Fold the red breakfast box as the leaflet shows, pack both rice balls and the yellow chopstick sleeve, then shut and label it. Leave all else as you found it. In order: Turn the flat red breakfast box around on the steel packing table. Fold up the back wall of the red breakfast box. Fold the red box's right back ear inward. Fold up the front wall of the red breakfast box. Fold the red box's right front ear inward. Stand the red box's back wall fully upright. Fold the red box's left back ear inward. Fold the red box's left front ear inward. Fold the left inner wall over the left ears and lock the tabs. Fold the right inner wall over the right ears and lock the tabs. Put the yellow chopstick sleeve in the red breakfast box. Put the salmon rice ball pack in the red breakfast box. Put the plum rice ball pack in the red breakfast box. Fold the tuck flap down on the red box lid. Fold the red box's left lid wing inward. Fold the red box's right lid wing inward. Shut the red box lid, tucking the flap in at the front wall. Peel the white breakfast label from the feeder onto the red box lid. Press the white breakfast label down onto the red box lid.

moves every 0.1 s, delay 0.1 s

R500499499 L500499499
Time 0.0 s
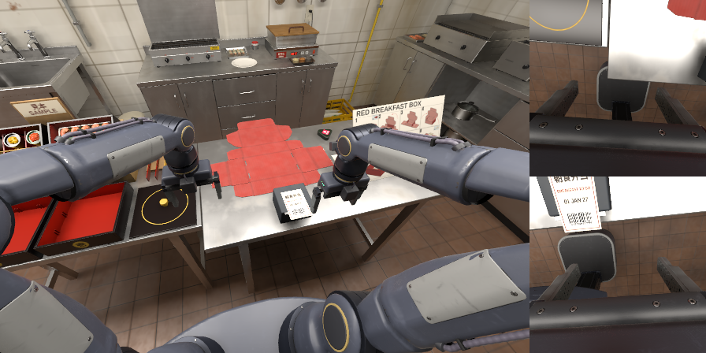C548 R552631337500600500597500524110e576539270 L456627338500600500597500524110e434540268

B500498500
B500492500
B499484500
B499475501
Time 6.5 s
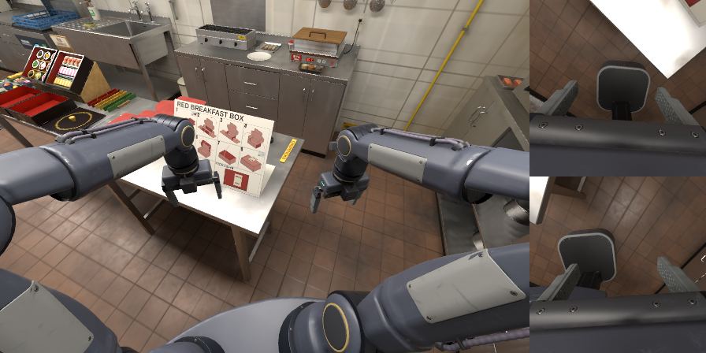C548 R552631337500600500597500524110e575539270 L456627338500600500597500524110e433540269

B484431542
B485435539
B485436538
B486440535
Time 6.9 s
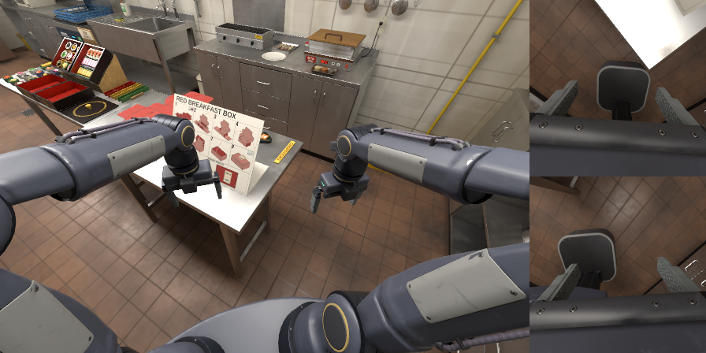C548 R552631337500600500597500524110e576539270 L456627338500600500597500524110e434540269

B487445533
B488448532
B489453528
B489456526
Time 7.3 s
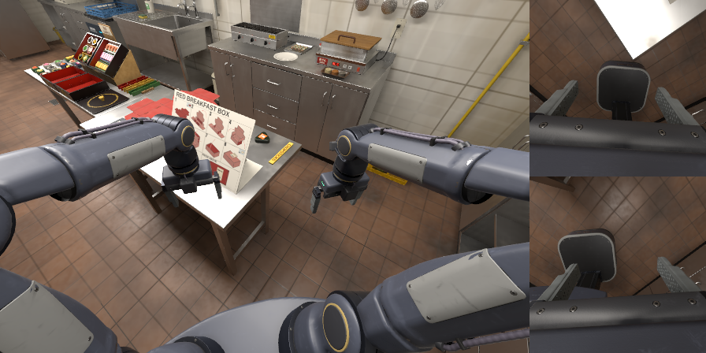C548 R552631337500600500597500524110e576539270 L456627338500600500597500524110e434540269

B490461523
B491466521
B493471517
B494476514
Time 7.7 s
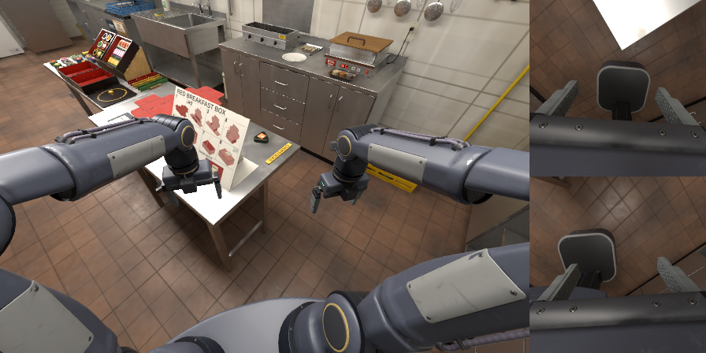C548 R552631337500600500597500524110e575539270 L456627338500600500597500524110e433540269

B495480512
B496485509
B498491505
hold
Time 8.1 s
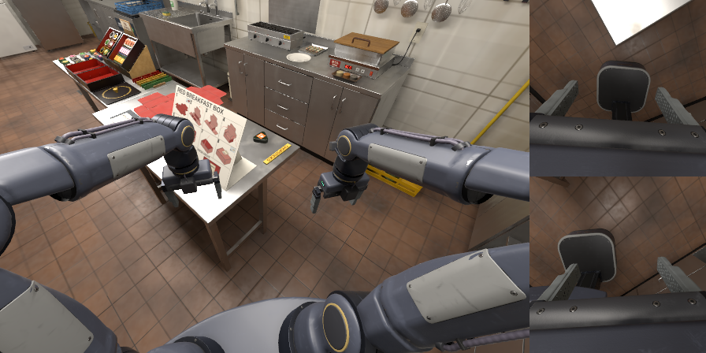C548 R552631337500600500597500524110e575539270 L456627338500600500597500524110e433540268

B499497503
B499492507
B498484513
B498477518
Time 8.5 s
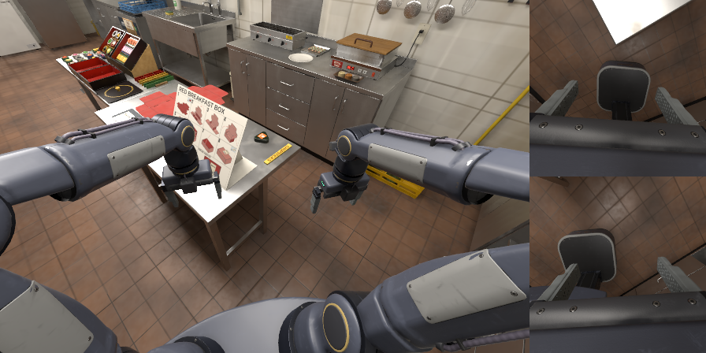C548 R553631337500600500597500524110e577539270 L456627338500600500597500524110e435540269

B498471524
B498465529
B497460533
B497453538
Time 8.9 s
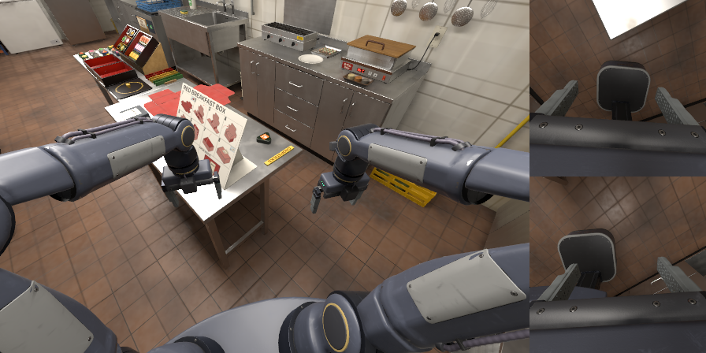C548 R552631337500600500597500524110e576539270 L456627338500600500597500524110e434540268

B497448542
B497444545
B496439550
B496436553
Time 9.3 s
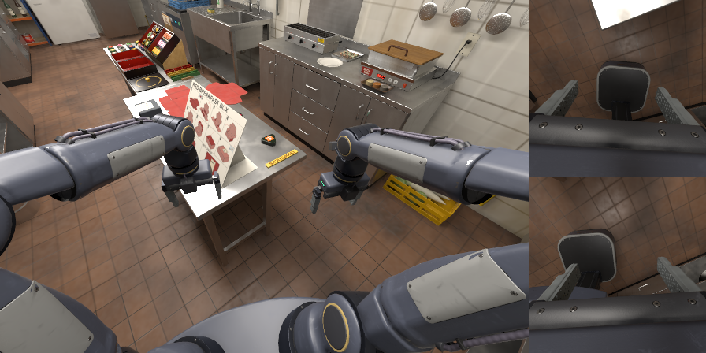C548 R552631337500600500597500524110e576539270 L456627338500600500597500524110e434540269

B496432555
B497428558
B497425561
B497425561
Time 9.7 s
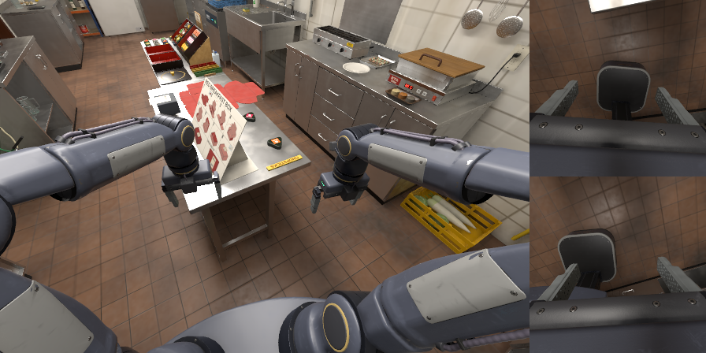C548 R552631337500600500597500524110e575539270 L456627338500600500597500524110e433540269

B496422564
B497423563
B497423563
B497423563
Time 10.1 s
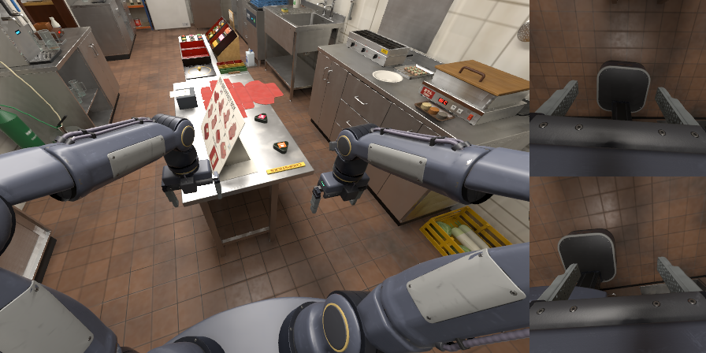C548 R552631337500600500597500524110e576539270 L456627338500600500597500524110e434540269

B496424562
B496425561
B497429558
B497430557
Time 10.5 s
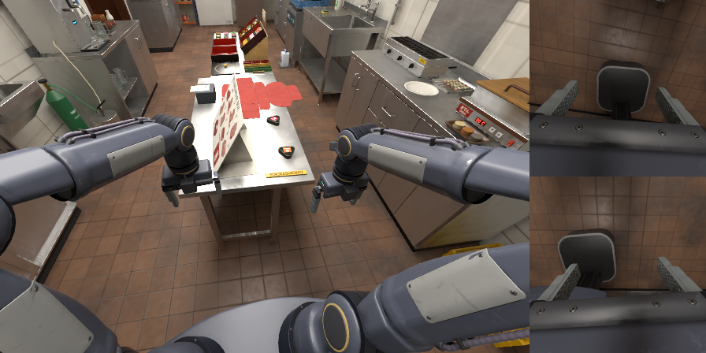C548 R552631337500600500597500524110e575539270 L456627338500600500597500524110e433541269

B497432556
B496437551
B497440549
B497445545
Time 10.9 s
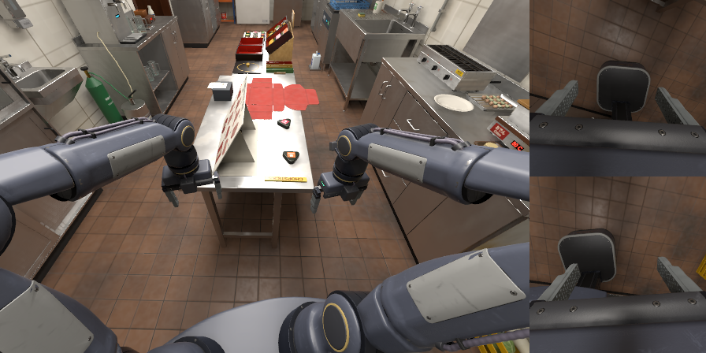C548 R552631337500600500597500524110e575539270 L456627338500600500597500524110e434540269

B497450541
B497456536
B497463531
B497469525
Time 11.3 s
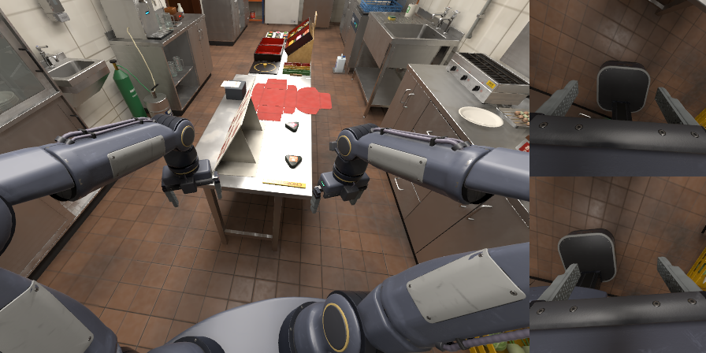C548 R552631337500600500597500524110e575539270 L456627338500600500597500524110e433540268

B498474521
B499481515
B499487511
B499494505
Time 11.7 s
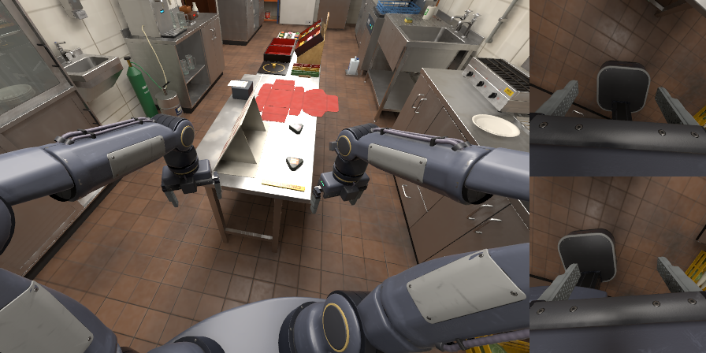C548 R552631337500600499597500524110e575539270 L456627338500600500597500524110e433540268

B499496503
B499493505
B499486511
B498479517
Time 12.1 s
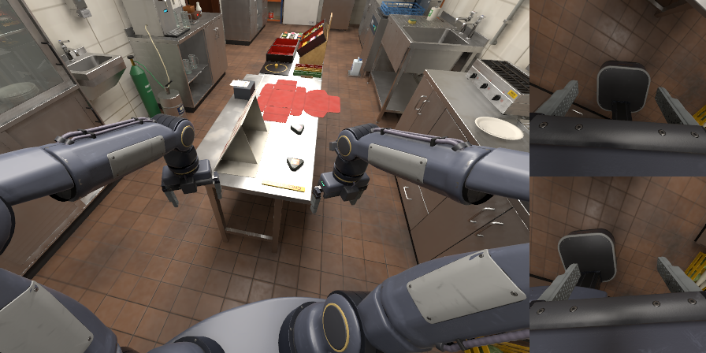C548 R553631337500600500597500524110e577539270 L456627338500600500597500524110e435540269

B498473522
B497466527
B497461532
B497455536
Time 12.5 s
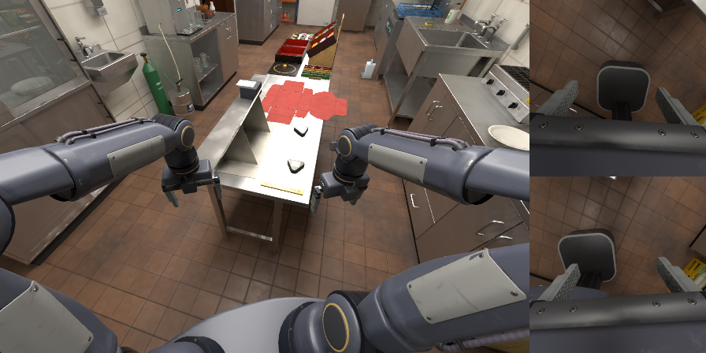C548 R552631337500600500597500524110e576539270 L456627338500600500597500524110e434540268

B497450540
B497445544
B497440548
B496435552
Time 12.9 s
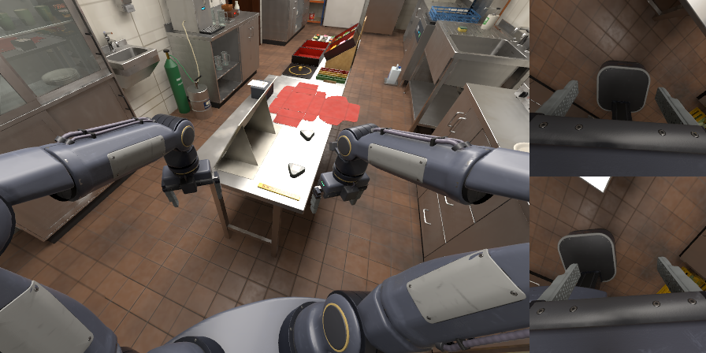C548 R552631337500600500597500524110e576539270 L456627338500600500597500524110e434540269

B496432555
B496430556
B497427559
B497424561
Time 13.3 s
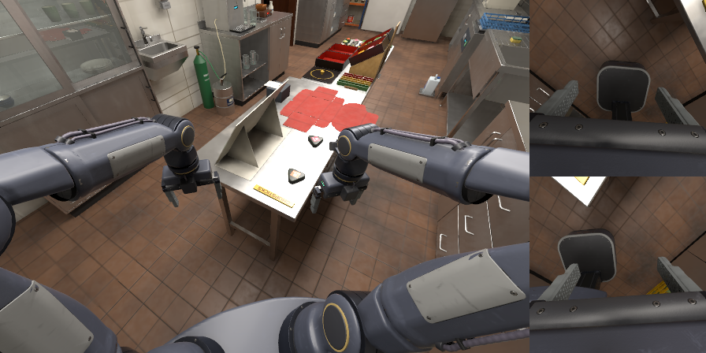C548 R552631337500600500597500524110e576539270 L456627338500600500597500524110e434540269

B497423562
B496422562
B496421563
B497423562
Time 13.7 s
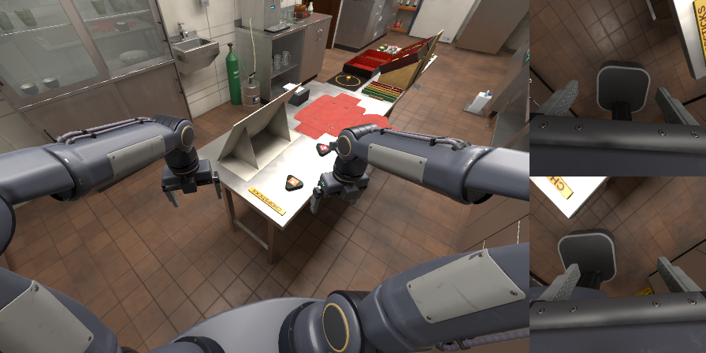C548 R552631337500600500597500524110e575539270 L456627338500600500597500524110e433540269

B497423563
B497424561
B496426559
B496429557
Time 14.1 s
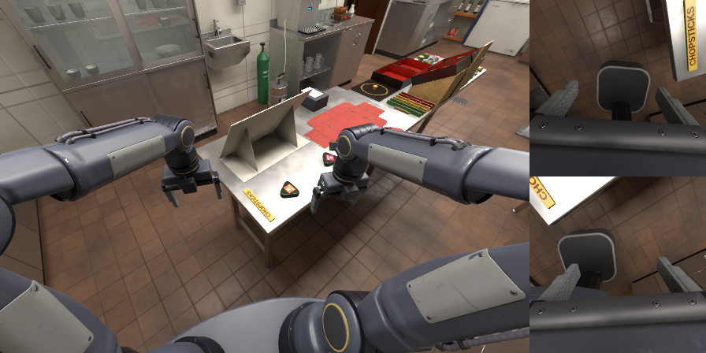C548 R552631337500600500597500524110e576539270 L456627338500600500597500524110e434540269

B496432555
B497437550
B497440548
B497445545
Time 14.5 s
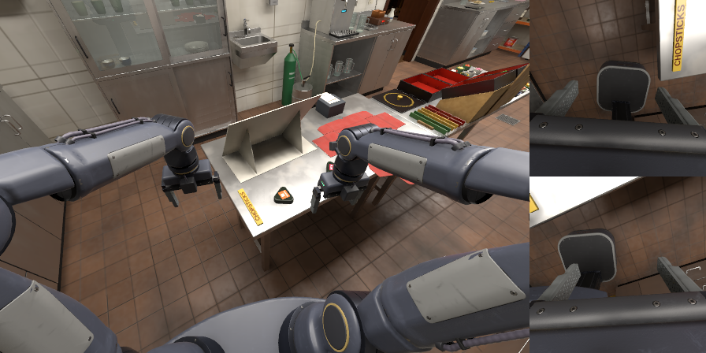C548 R552631337500600500597500524110e575539270 L456627338500600500597500524110e433540269

B496449542
B497454537
B497459532
B498467526
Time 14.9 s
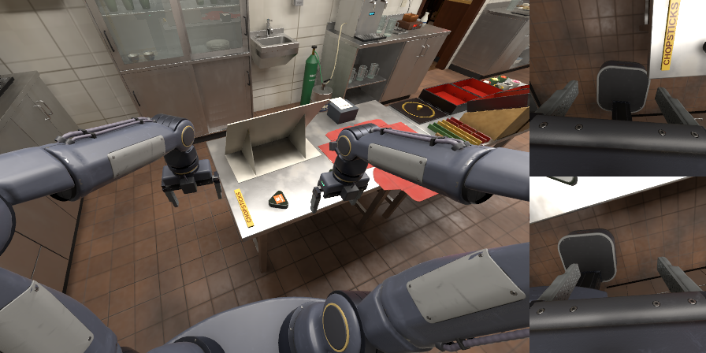C548 R552631337500600500597500524110e575539270 L456627338500600500597500524110e433540269

B498473522
B498479517
B498485512
B499492506
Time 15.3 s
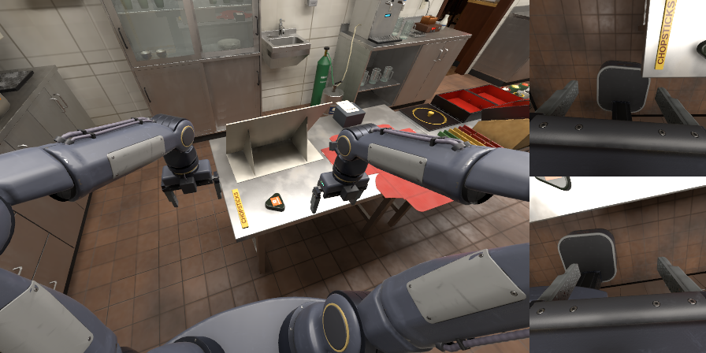C548 R552631337500600500597500524110e575539270 L456627338500600500597500524110e433540268

B500497502
B500495501
B501490501
B501483501
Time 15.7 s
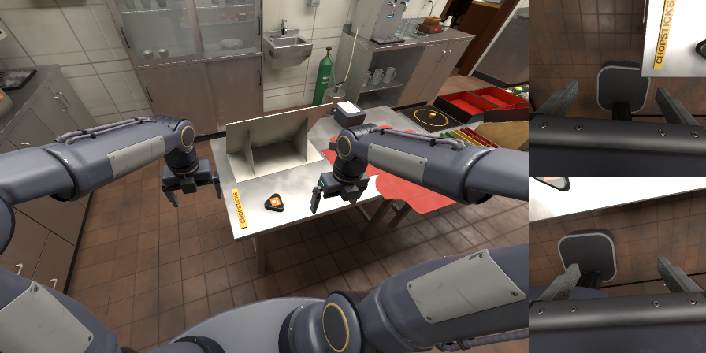C548 R553631337500600500597500524110e577539270 L456627338500600500597500524110e435540269

B501477501
B501470502
B502465502
B502460503
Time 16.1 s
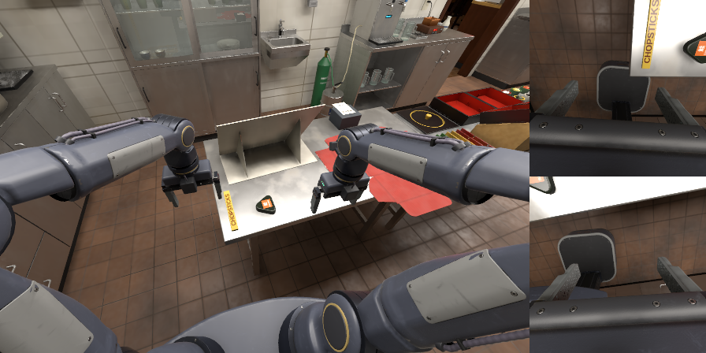C548 R552631337500600500597500524110e576539270 L456627338500600500597500524110e434540269

B502456503
B502450504
B503445504
B503440504
